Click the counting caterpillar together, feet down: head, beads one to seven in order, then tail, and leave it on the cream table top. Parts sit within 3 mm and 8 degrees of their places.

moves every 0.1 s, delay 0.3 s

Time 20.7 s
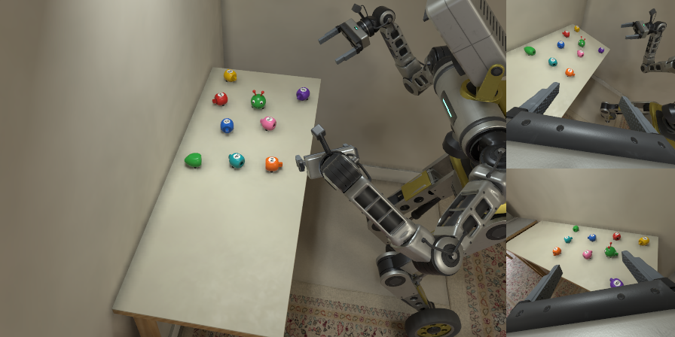C547 R565730601415541466461495592110e652766610 L545713462494556583597484517110e603724394

hold
R500498500 L500498500
R500493500e500493500 L500493500e500493500
R500486500e500486499 L500486500e500486500
R500480500e500480500 L500480500e500480500
R500476500e499477502 L500476500e499478500
R500474500e498476503 L500475500e499477501
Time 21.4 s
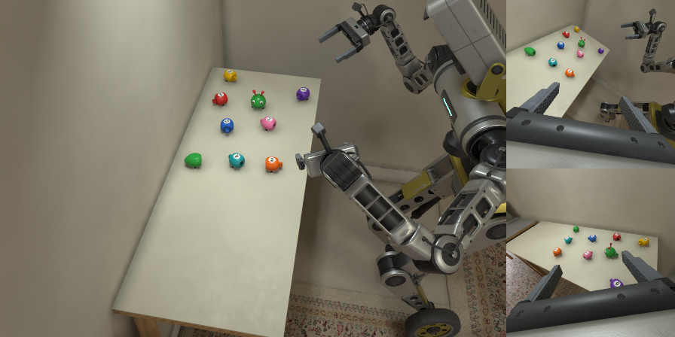C547 R565728601415541466461495592110e652765610 L545711462494556583597484517110e603723394

R500476500e499477502 L500476500e499477500
R500479500e500479501 L500478500e500478500
R500481500e501481499 L500481500e500481500
R500480500e500480500 L500480500e500480500
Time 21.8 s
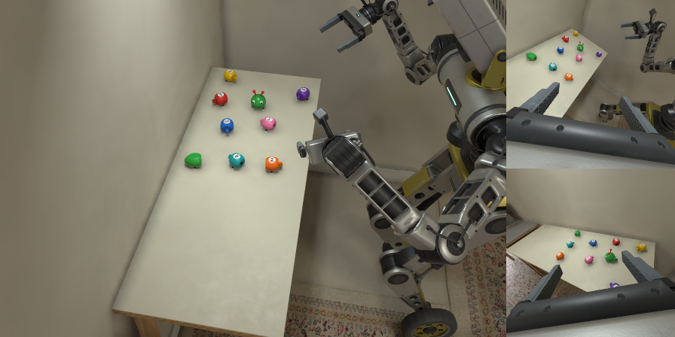C547 R565718601415541466461495592110e652755611 L545700462494556583597484517110e602714394

R500481500e500481499 L500481500e500480500
R500480500e500480500 L500480500e500480500
R500480500e500480500 L500480500e500480500
R500481500e500480499 L500480500e500480500
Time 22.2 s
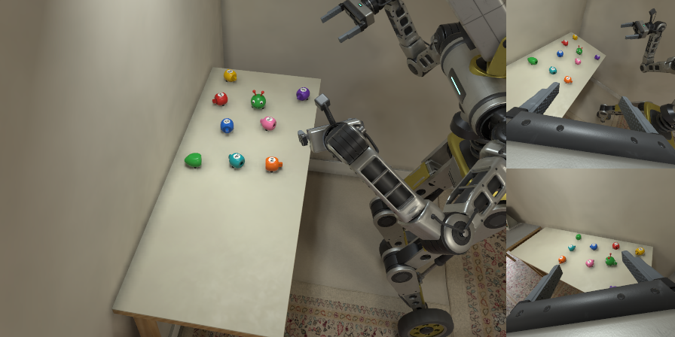C547 R565709601415541466461495592110e652746611 L545691462494556583597484517110e602704394

R500481500e501480499 L500481500e501480500
R500482500e501481498 L500483500e501481499
R500486500e503484496 L500487500e502483499
R500493500e502491496 L500493500e502490499
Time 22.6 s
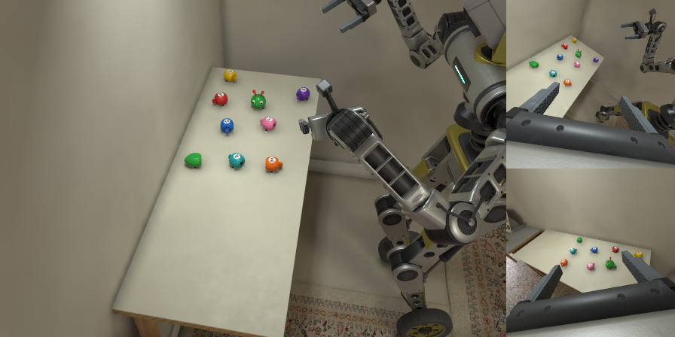C547 R565700601415541466461495592110e652738611 L545683462494556583597484517110e602696394

hold
hold
hold
hold
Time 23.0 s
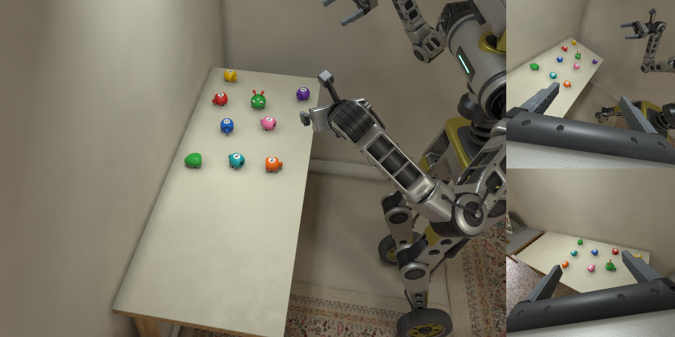C547 R565695601415541466461495592110e652731609 L545678462494556583597484517110e603689394

hold
B504500506
B514500521
R498500499 L499500499 B525501538
L497501498 B534502551
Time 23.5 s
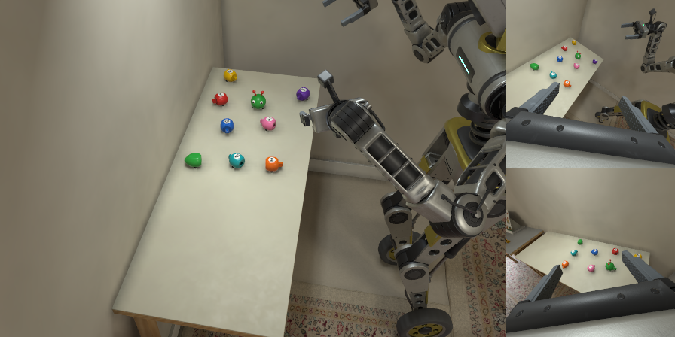C547 R565695601415541466461495592110e652731609 L545678462494556583597484518110e603689394

L499501498 B538502556
B535501552
B525501539
B512501520
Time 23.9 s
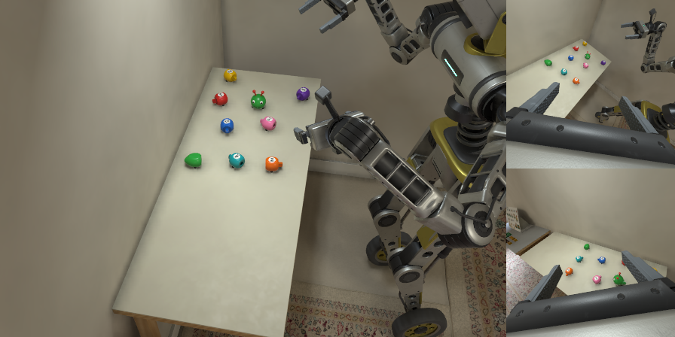C547 R542695587420541456450495586110e632731607 L540678446484556581594484529110e605689388

L502498501 B508500504
R503499502 L501498502 B518500498
B534500498
B546500499
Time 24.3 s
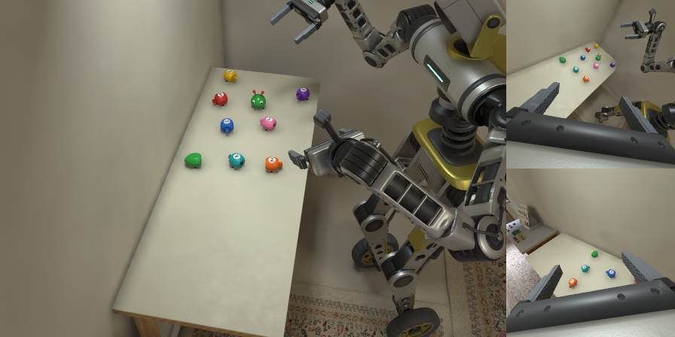C547 R525695574425542449442495581110e609731602 L537678433476556580591484538110e608689381

B550500500
B546500500
B534500500
B517500500
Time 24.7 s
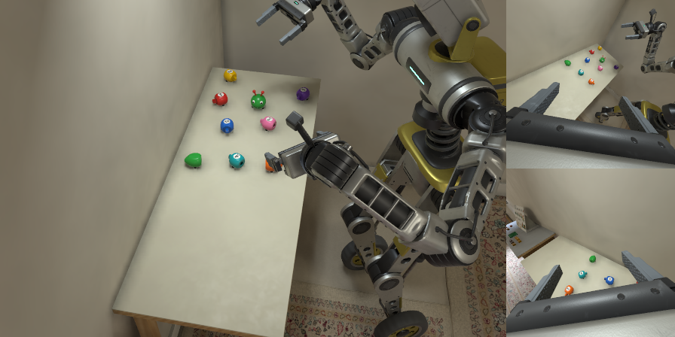C547 R511695571425541449442495581110e597731599 L521678431477556580591484538110e595689378

B505500495
B505500482
L500500501 B512499465
R498501501 B520499451
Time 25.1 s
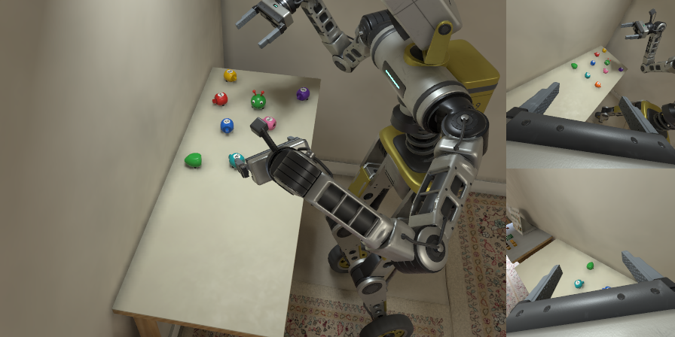C547 R498695568425542449442495581110e582731595 L509678428477556580591484538110e580689374

B526499440
L500500501 B528499434
B529498431
B528498433
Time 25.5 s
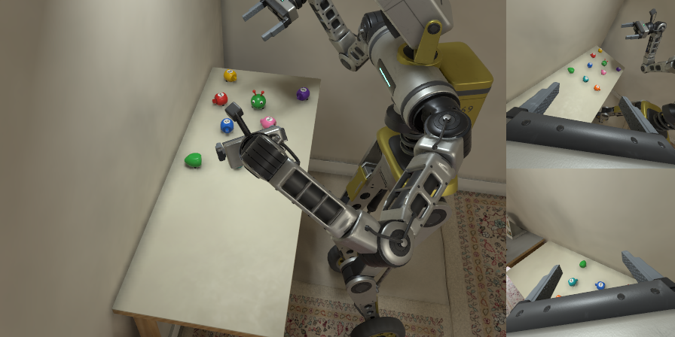C547 R502695580419541458452495588110e587731597 L496678440486556582595484527110e564689377

B525498440
B520499451
L501499499 B514500464
B508500479
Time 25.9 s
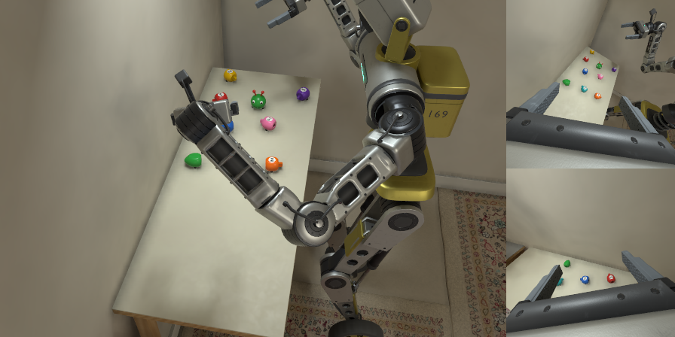C547 R510695600412541475471495595110e596731599 L475678464503556583598484507110e529689388

R500500499
R499500499 L501499498
hold
hold
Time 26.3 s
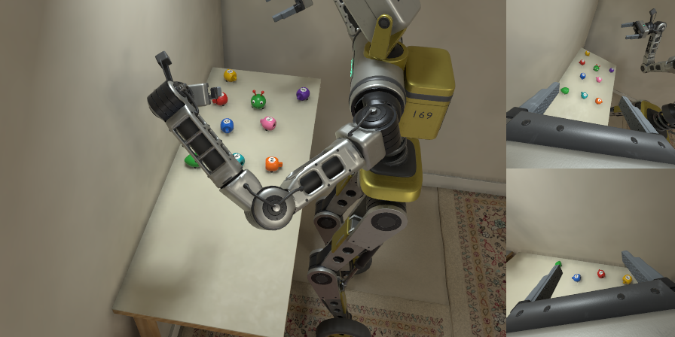C547 R515695609410541484480495598110e602731599 L467678476511556582599484498110e511689398

hold
hold
hold
R499507499500497499473 L502507498499499500468
R498516499500493498500 L505517495498498501500
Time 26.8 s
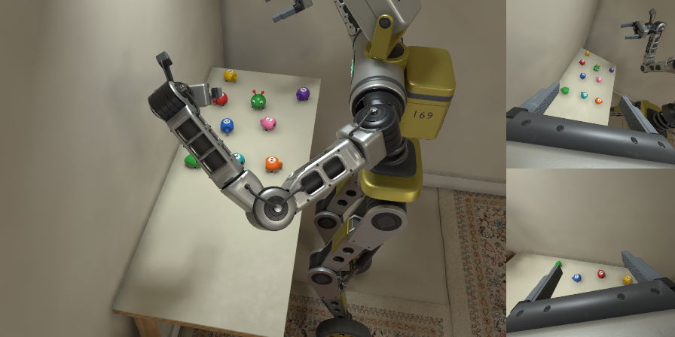C547 R514695608410541484480495598110e602731599 L468678475511556582599484498110e511689397

R496529498500488496500 L509532491497495502500
R495541496501482494500 L512545487495493503500
R495548496502479493500 L514552485494492503500
R496550497503479493500 L515553485494492502500
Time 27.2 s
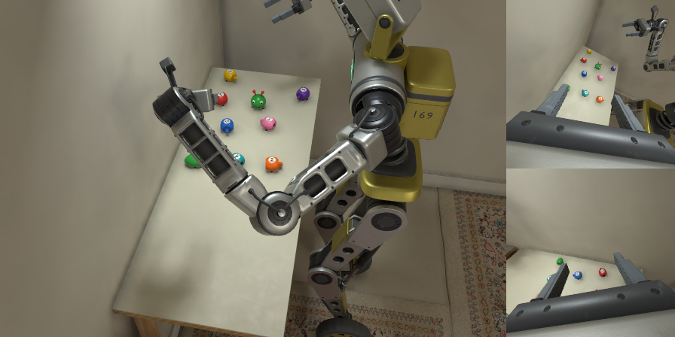C547 R514700608413543477473495596083e602731599 L469683474508558581599485501078e513690395

R496549497503479494500 L515554485494492502500
R496549497503479494500e489496508 L515554485494492502500
R496549498504479494500e485495509 L515554485494492502500
R496549499505479494500e482493511 L514554484493492502500
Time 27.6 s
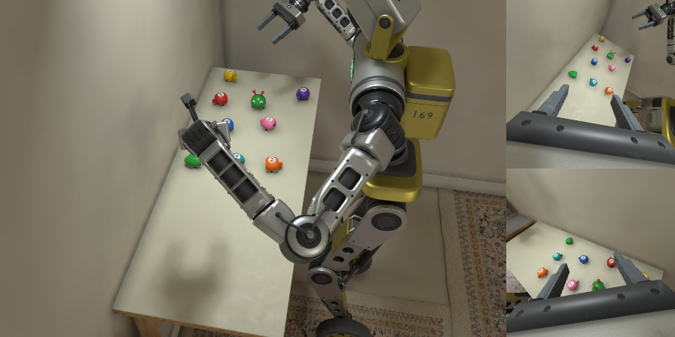C547 R511721606428552454444496583083e603731599 L475705467496565576598489514078e527695383

R496549499505478495500e479492511 L515553484493492501500
R496549499506478495500e475493509 L515553484494492501500
R496548500506479496500e473495506 L515552484494492501500
R497545501506481497500e471496504 L514550485494492501500
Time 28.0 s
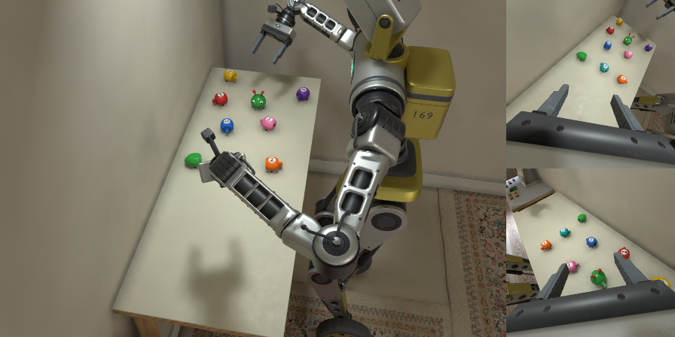C547 R510742605451561437420498560083e597729603 L482729461485571568596494527078e542692375

R498538501505484497500 L512542488495493500500
R498529500504487498500 L509532490496494500500
R498518500503492499500 L505519494497497500500
R499509500502496499500 L503509497498499500500
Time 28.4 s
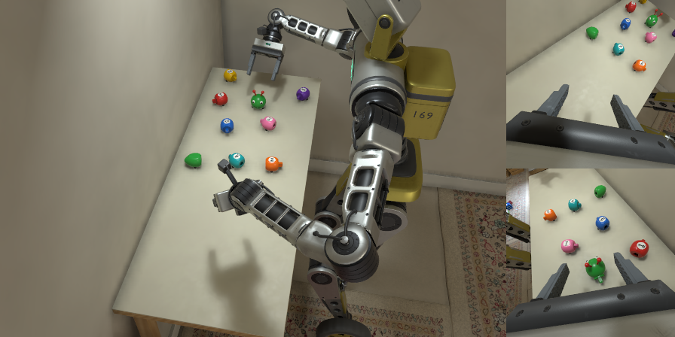C547 R508762605475568431406500533083e585726605 L488751454476577560592498538078e548688371

L501504499
hold
L500500500
hold
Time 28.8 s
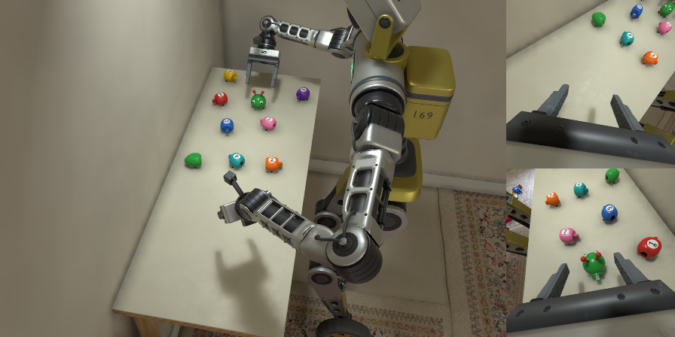C547 R508769605484571431403500523083e578725605 L490759452474579556591500542078e550689371

R500501500
R500507498
R499514495500499500500
R498524491500497501500
R496531488500496501500
R497530489500497500500
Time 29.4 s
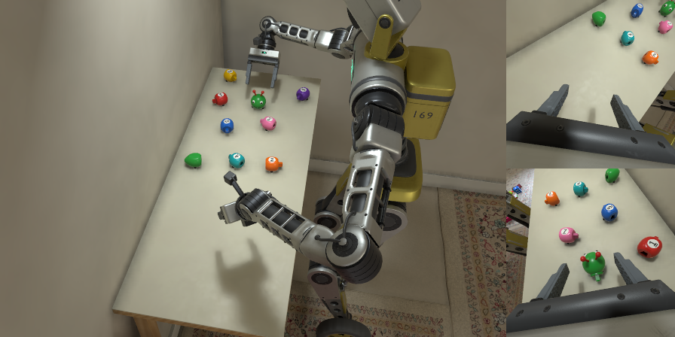C547 R508770605484571431403500523083e578726605 L490759452474579556591500542078e550689371

R498524491500498500488
R499516495
R499508497501499500500
hold
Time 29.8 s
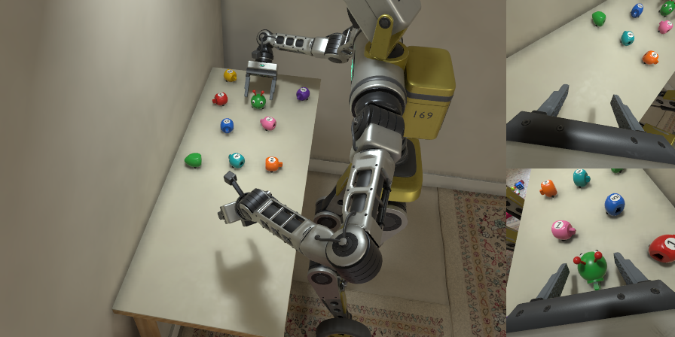C547 R506782600487570430402500518083e574728602 L490759452474579556591500542078e550689371

R500500500500500500500
hold
R500500500500500500471
R500500500
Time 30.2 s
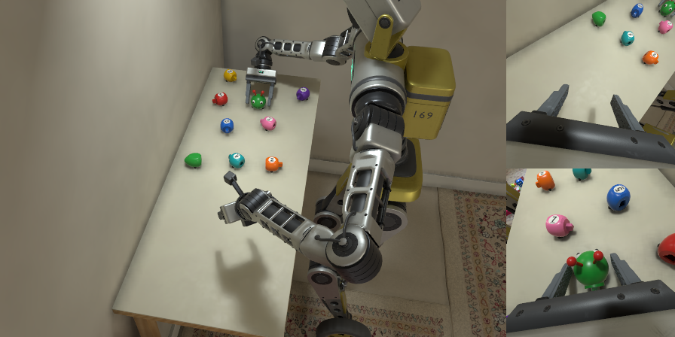C547 R506786599488571430401500517071e572729600 L490759452474579556591500542078e549689371

hold
hold
hold
hold
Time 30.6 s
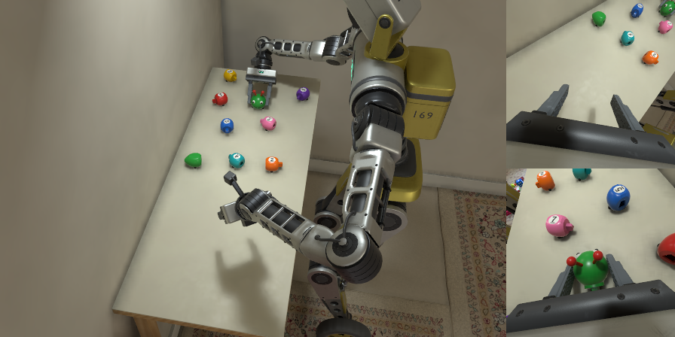C547 R506786599488571430401500517056e572729600 L490759452474579556591500542078e549689371

R500492499
R500483496
R502473482500498500500e516505499
R505468465500496500500e520509495
R506474451499495500500
R507483444499494500500
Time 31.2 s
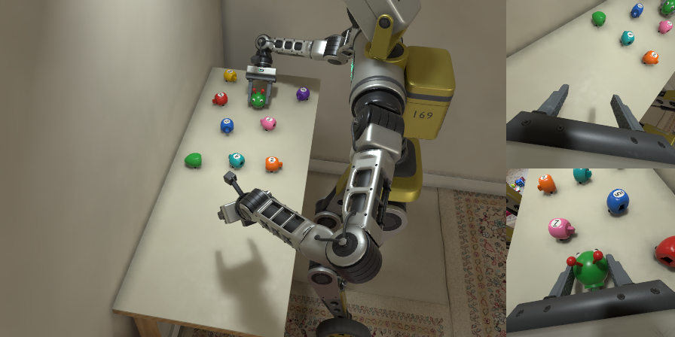C547 R506783598488571431401500517055e574729601 L490759452474579556591500542078e550689371

R507490441499494500500
R507493440499495500500e508514483
R507496440499495500500e505515480
R507497440500495500500e503514480
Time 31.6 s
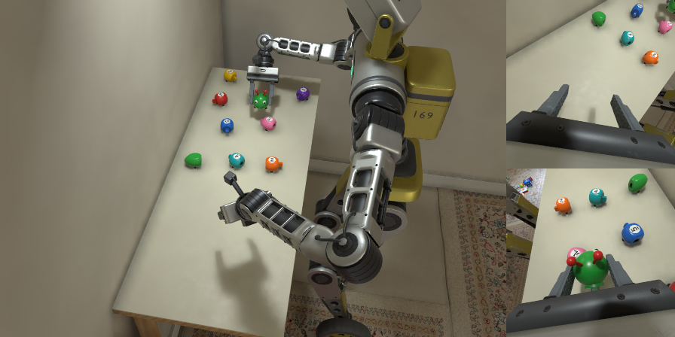C547 R509772579493571430401500510055e582733598 L490759452474579556591500542078e550689371

R507498441500496500500e501512480
R507498441499496500500e498512478
R507499441499495500500e496512477
R507500440500495500500e494511475
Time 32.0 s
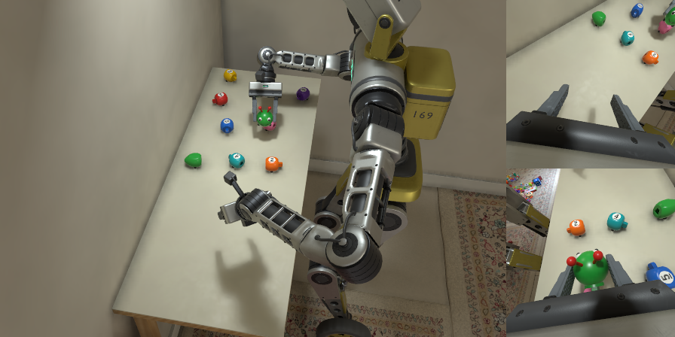C547 R512770553498571430400500502055e585739590 L490759452474579556591500542078e549689371

R507500441500496500500e493510474
R507501441500496500500e492510472
R507502441500495500500e491509470
R507503441500495500500e490507468
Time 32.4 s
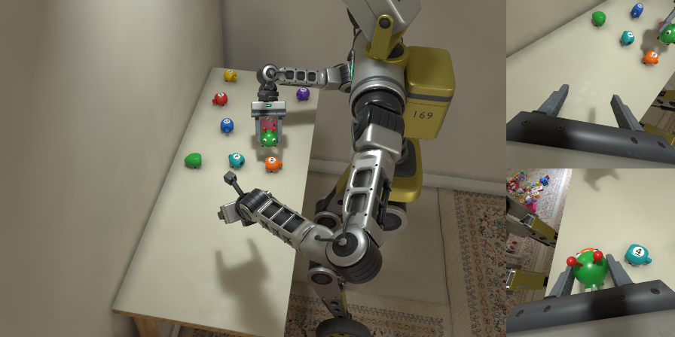C547 R515770527503571429400500496055e583744580 L490759452474579556591500542078e550689371

R507505441500496500500e490506468
R507506441500496501500e490504467
R507509442500495501500e490502466
R507513444499495500500
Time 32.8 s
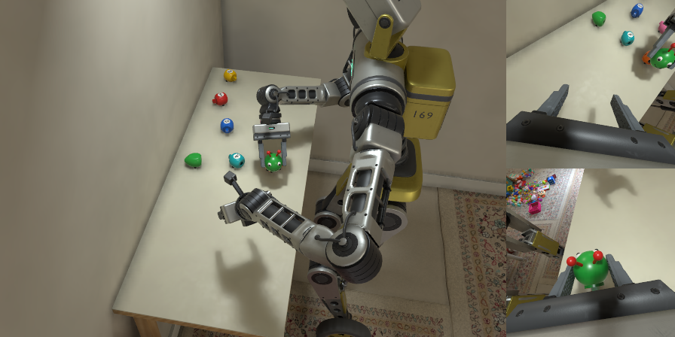C547 R519771501508571430401500489055e579748567 L490759452474579556591500542078e550689371

R506518452499495500500e484498481
R505523462500496500500e479495494
R503525477500498500500e486496498
R501522489500499500500
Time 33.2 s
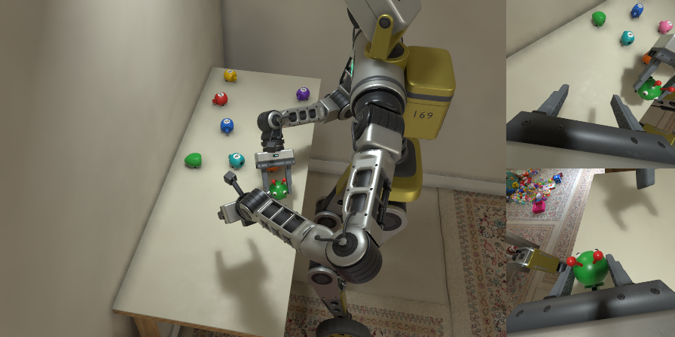C547 R522775475513571431402500481055e574749552 L490759452474579556591500542078e550689371

R500514497
R500507500
hold
hold
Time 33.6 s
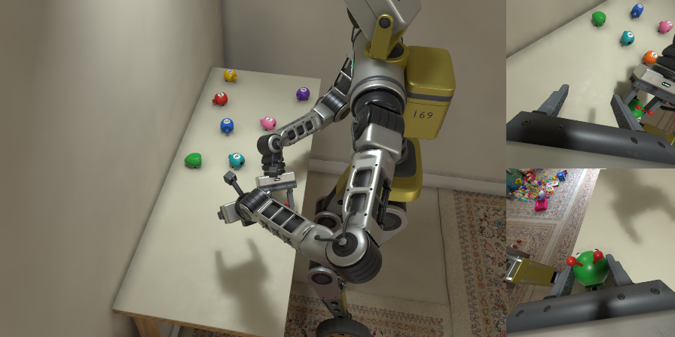C547 R524785463516571431403500477055e568747550 L490759452474579556591500542078e550689371

hold
R500500501500500500517 L504501501500500500505
L510503503501501500500
R500499501 L519506506501503501500
R499498502 L526508509501505501500
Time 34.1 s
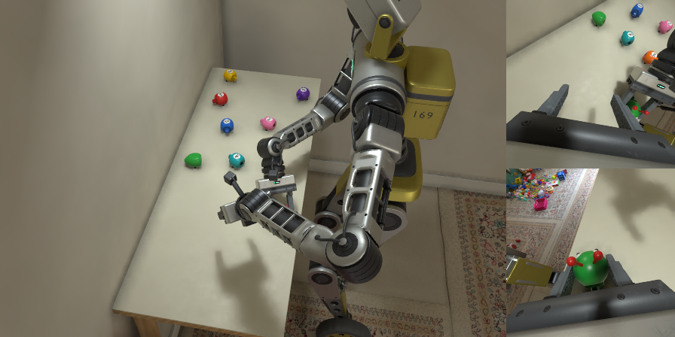C547 R524786463516571431403500477055e568747549 L490759452474579556591500542078e550689371

R499496503500501500500 L530509510502505501500
R497492506500503500511 L531509510502505501500
R492484518501512500500 L532509510502505500500
R485478533502522500500 L532510510502505500500
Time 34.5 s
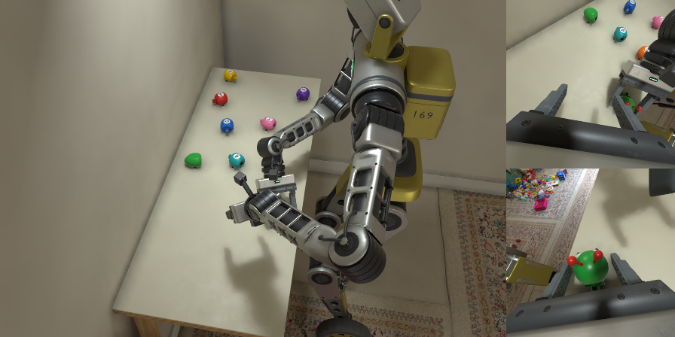C547 R523786464516571431403500477072e568747550 L498761455476578558592500538083e551688371

R480480545502530500500e530505522 L531509510502505501500
R476485551503534500500e534504518 L529509510502505501500
R475489555503535499500e532502514 L525507508501505500500
R474491556503535499500e527500509 L519506507501504500500
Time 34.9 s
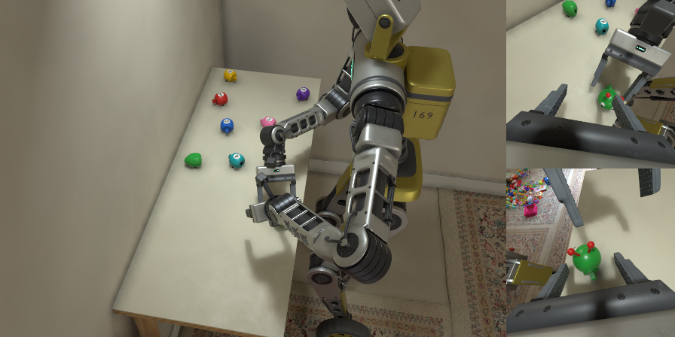C547 R520780472504572431400500495083e573748556 L512765459479576562595500532083e553688370

R474493557503534499500e523500504 L512504504
R475494558503533498500e518500500 L506502501
R476494558502533498500e513500496
R477495558502533498500e507500497 L500500500
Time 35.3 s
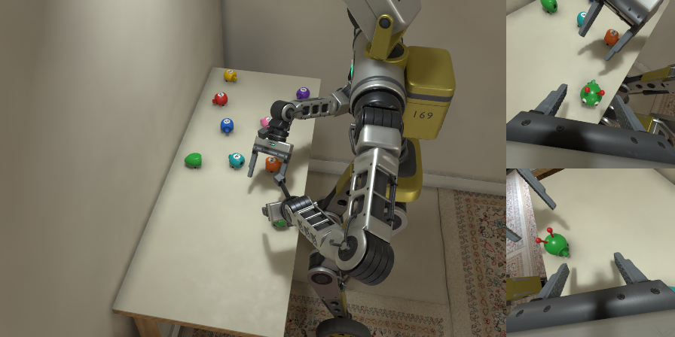C547 R509774495470575441411500545083e587749562 L522768463483574565597500525083e554690370

R478496554502530498500e492494529
R480496550501528498500e472480571
R480496552501529498500e459463589
R480497557500531497500e459455575
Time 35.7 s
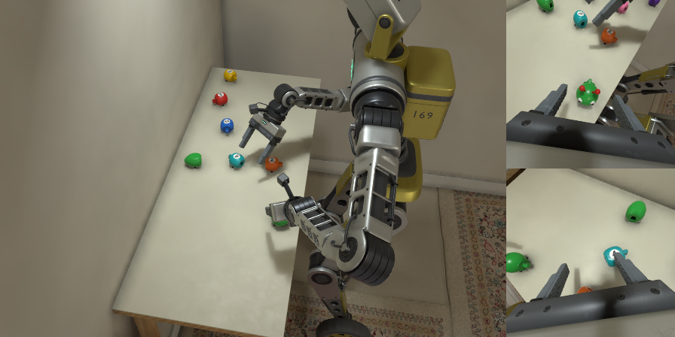C547 R499771520448578464443500582083e593749562 L524769463483574565597500525083e555690370

R480497561500533497500e468462548
R481497561500534497500e478476524
R481497559499534497500e484488509
R481497558499534497500e485494501
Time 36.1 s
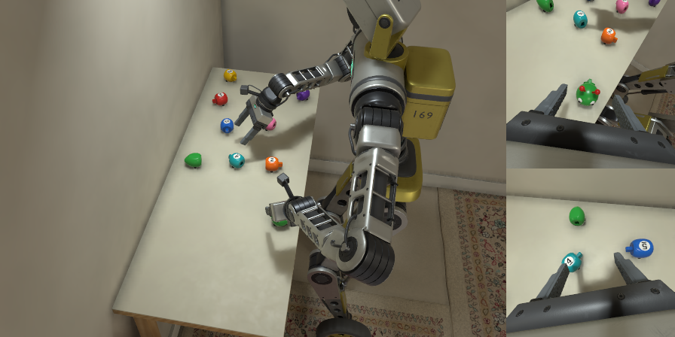C547 R490769543441580490483500598083e578736594 L524769463483574565597500525083e555690370

R482498558499534497500e483496497
R483500558498535497500e480495496
R484502556498536497500e474489499
R485504553498536498500e470482502
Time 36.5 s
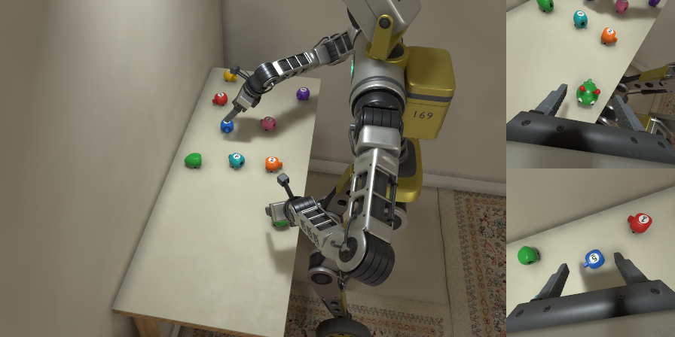C547 R481768569447583519533500594083e570729600 L524769463483574565597500525083e555690370

R488508544498532498500e472482501
R492512532498526499500e476485499
R495512519499516499500e484490498
R498508509500507500500e492494500
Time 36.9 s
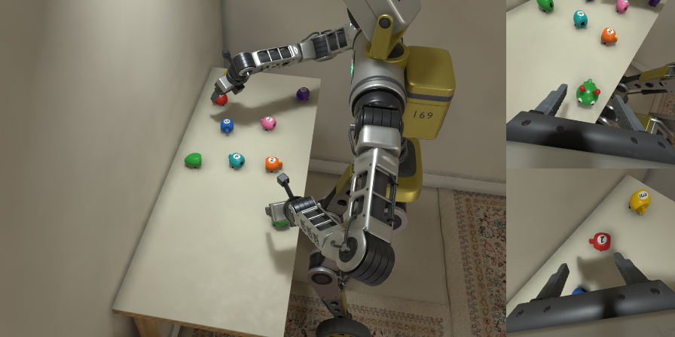C547 R474769594466585540577500564083e559724599 L524769463483574565597500525083e555690370

R500505502e498497501
hold
hold
R500501501 L500501501
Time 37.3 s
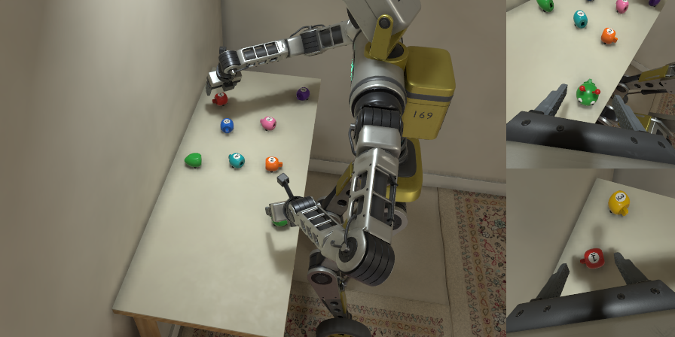C547 R471774604479587546591500542083e551719599 L524769463483574565597500525083e555690370

R499505502 L499507502
R499511503e498498500 L499514504
R498520503500499500500e496495501 L499525508500501500500
R496525506500498500500e494495500 L498532510
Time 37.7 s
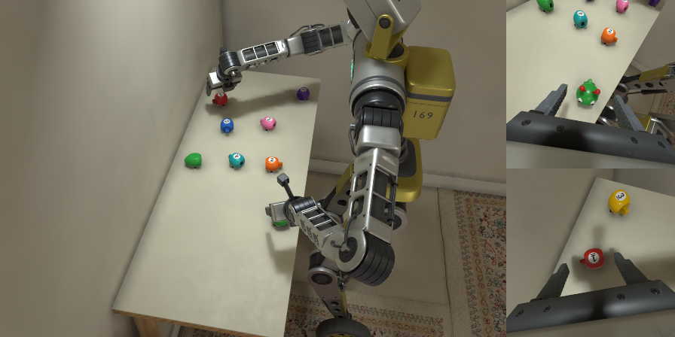C547 R471774604479586546591500542083e551719599 L524769463483574565597500525083e555690370

R496525506499498500500e495499497 L497531510
R497520504499498500488 L497525508500500500489
R499512502500499500500 L499516505
R500506501 L500508502
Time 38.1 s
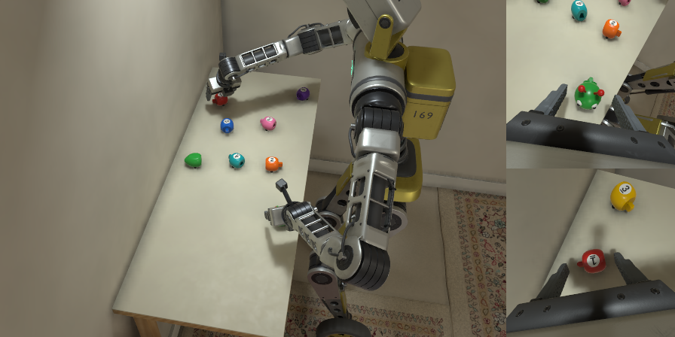C547 R470782606478586546590500543083e550717599 L523779466484574565597500524083e555701373

R500502501 L500503500
hold
hold
R500500500500500500470 L500500500500500500470
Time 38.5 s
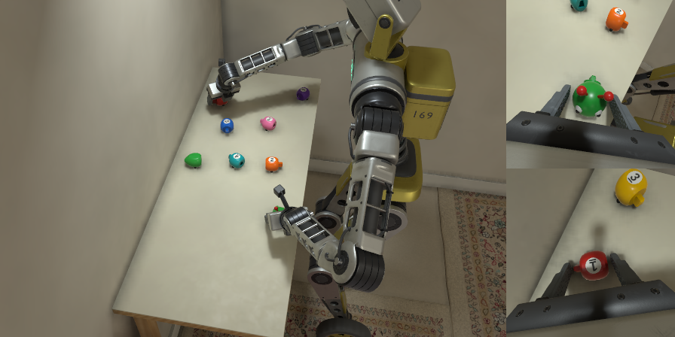C547 R469788607478587545590500544071e549718597 L523787469484574565597500524072e555708376

hold
hold
hold
hold
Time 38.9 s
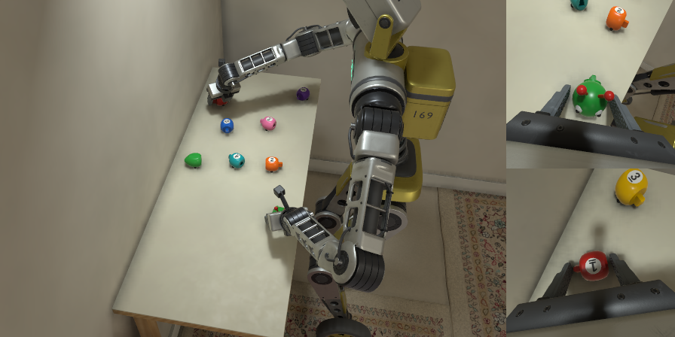C547 R469788607478587545590500544055e549718597 L523787468484574565597500524067e555708376

hold
R500492499500499500500
R499483496500495500500
R498472486500483500500
R497468473500470500500
R498474463500463500500
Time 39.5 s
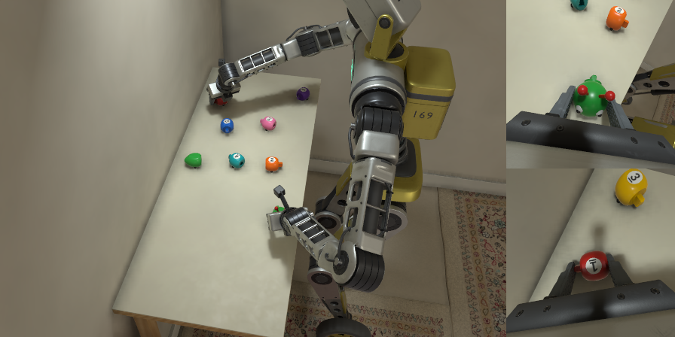C547 R469787607478587545589500545055e549718598 L522787469484574565597500524055e555708376

R498484456500460500500
R499490451500458500500
R500493448499458500500
R501495447499459500500
